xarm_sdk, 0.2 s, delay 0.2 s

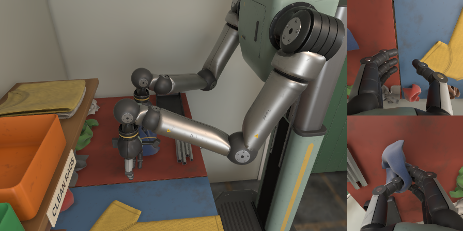R 530 -22 896, 11 -1 -99, 99 -6 11, 0, tips 0 -4 143, 23 0 144, 0 13 148, -23 3 144. L 554 191 889, 5 0 -100, 8 100 0, 32, tips 0 25 144, 23 -24 146, 0 -24 146, -23 -24 146. Base. Camera 444 830 1511, -5 -84 -54, -100 7 -3
right.set_servo_cartesian([529.8, -22.4, 895.9, 173.7, 0.0, 86.7])
right.set_gripper_position(0)
right.move_thumb(0.0, -4.3, 142.6)
right.move_index(23.0, 0.2, 143.7)
right.move_middle(0.0, 13.2, 148.3)
right.move_ring(-23.0, 2.7, 144.3)
left.set_servo_cartesian([553.6, 191.1, 889.5, -180.0, 2.9, 175.2])
left.set_gripper_position(215)
left.move_thumb(0.0, 25.5, 144.5)
left.move_index(23.0, -23.9, 146.1)
left.move_middle(0.0, -24.2, 146.4)
left.move_ring(-23.0, -24.2, 146.3)
base.move(0.0, 0.0, 0.0)

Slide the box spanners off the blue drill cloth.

right.set_servo_cartesian([530.7, -28.4, 883.7, 174.6, -0.2, 86.7])
right.set_gripper_position(1)
right.move_thumb(0.0, 7.1, 136.5)
right.move_index(23.0, -0.9, 143.2)
right.move_middle(0.0, -0.2, 142.7)
right.move_ring(-23.0, 0.0, 143.6)
left.set_servo_cartesian([553.5, 191.1, 889.5, -180.0, 2.9, 175.2])
left.set_gripper_position(217)
left.move_thumb(0.0, 25.7, 144.4)
left.move_index(23.0, -24.1, 146.1)
left.move_middle(0.0, -23.8, 146.2)
left.move_ring(-23.0, -23.4, 146.3)
base.move(0.1, 0.0, 0.0)
